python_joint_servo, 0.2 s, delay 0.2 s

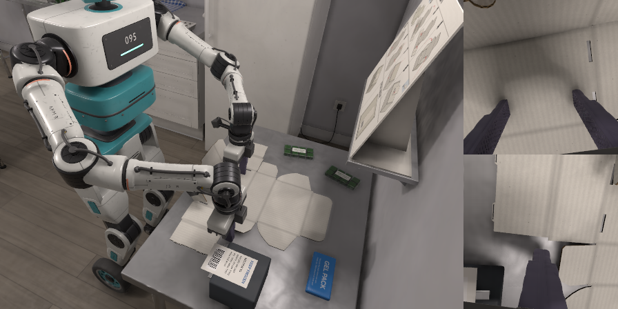R joints 69 31 -73 60 81 -82 26, 582 -220 23, 0 17 -99, -1 99 17, 0. L joints 66 4 -75 67 62 -91 59, 507 -2 15, 1 0 -100, 0 100 0, 90. Torso joints 393. Base. Camera 770 -697 741, -29 71 -64, 91 42 5
right.servo_j([1.205, 0.541, -1.275, 1.052, 1.406, -1.427, 0.447])
right.gripper.move(0.000)
left.servo_j([1.145, 0.075, -1.308, 1.163, 1.087, -1.594, 1.028])
left.gripper.move(0.090)
torso.move(0.393)
base.move(0.000, 0.000, 0.000)

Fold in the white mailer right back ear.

right.servo_j([1.193, 0.517, -1.254, 0.999, 1.432, -1.412, 0.390])
left.servo_j([1.129, 0.074, -1.316, 1.150, 1.085, -1.578, 1.019])
